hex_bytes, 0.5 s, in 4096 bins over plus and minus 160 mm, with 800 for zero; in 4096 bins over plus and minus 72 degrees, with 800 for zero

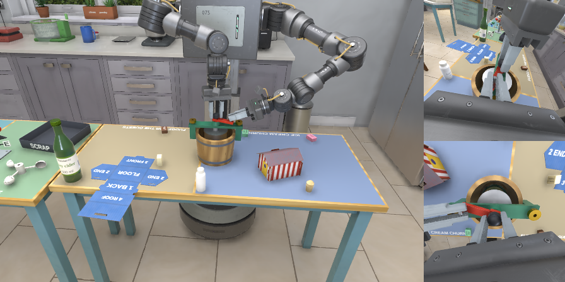R 20 496 1020, 0 100 0, -98 0 -19, 29. L 83 496 1000, -94 34 -1, -1 0 100, 8. Base. Camera 702, 0 52 85, 100 -1 0

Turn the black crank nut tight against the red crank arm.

800801802808800E32C26800800800800800800EAC800800800
